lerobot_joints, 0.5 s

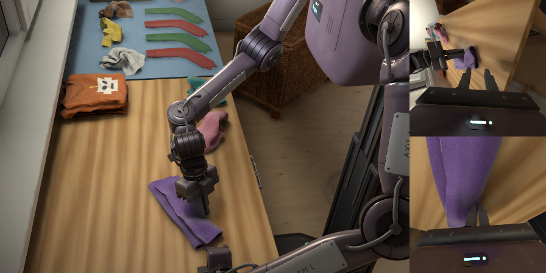R joints 20 2 -40 57 -61 -55 -34, 374 39 782, -16 23 -96, -78 -62 -1, 6. L joints 14 43 -34 61 -71 18 72, 377 222 830, 0 -80 -60, 0 60 -80, 30. Torso joints 888. Base. Camera 502 819 1717, -12 -75 -65, -99 14 3
{"right_j1.pos": 20.2, "right_j2.pos": 1.6, "right_j3.pos": -39.5, "right_j4.pos": 57.5, "right_j5.pos": -61.5, "right_j6.pos": -55.2, "right_j7.pos": -34.3, "right_grip.pos": 5, "left_j1.pos": 13.6, "left_j2.pos": 42.7, "left_j3.pos": -33.6, "left_j4.pos": 60.5, "left_j5.pos": -70.5, "left_j6.pos": 17.8, "left_j7.pos": 72.0, "left_grip.pos": 27, "t1.pos": 887.8, "forward.pos": 0.0, "left.pos": 0.0, "turn_left.pos": 0.0}

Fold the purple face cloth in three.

{"right_j1.pos": 20.9, "right_j2.pos": 1.3, "right_j3.pos": -42.7, "right_j4.pos": 57.3, "right_j5.pos": -63.1, "right_j6.pos": -57.2, "right_j7.pos": -36.3, "right_grip.pos": 7, "left_j1.pos": 13.6, "left_j2.pos": 42.7, "left_j3.pos": -33.6, "left_j4.pos": 60.5, "left_j5.pos": -70.5, "left_j6.pos": 17.8, "left_j7.pos": 72.0, "left_grip.pos": 27, "t1.pos": 887.8, "forward.pos": 0.0, "left.pos": -0.1, "turn_left.pos": 0.0}
